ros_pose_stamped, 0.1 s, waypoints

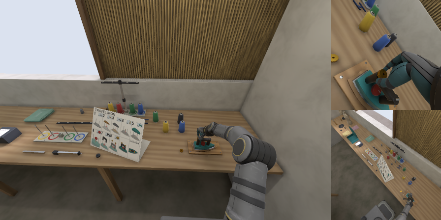R 629 -52 899, 2 0 -100, 97 26 2, 15, tips 13 21 105, 12 58 106, 5 38 58. Base. Camera 27 162 1575, 80 3 -59, 4 -100 0
pose: {position: {x: 0.6287, y: -0.0522, z: 0.8992}, orientation: {x: 0.608, y: 0.794, z: 0.005, w: 0.008}}
gripper: {position: 0.0147}
thumb: {thumb_x: 0.0133, thumb_y: 0.0206, thumb_z: 0.1046}
index: {index_x: 0.0122, index_y: 0.0582, index_z: 0.1056}
middle: {middle_x: 0.0054, middle_y: 0.0377, middle_z: 0.0583}
base: {forward: 0.0000, left: 0.0000, turn_left: 0.000}

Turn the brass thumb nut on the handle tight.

pose: {position: {x: 0.6285, y: -0.0524, z: 0.8990}, orientation: {x: 0.609, y: 0.793, z: 0.005, w: 0.007}}
gripper: {position: 0.0133}
thumb: {thumb_x: -0.0004, thumb_y: 0.0234, thumb_z: 0.1046}
index: {index_x: 0.0257, index_y: 0.0562, index_z: 0.1056}
middle: {middle_x: 0.0054, middle_y: 0.0377, middle_z: 0.0575}
base: {forward: 0.0001, left: 0.0002, turn_left: 0.000}
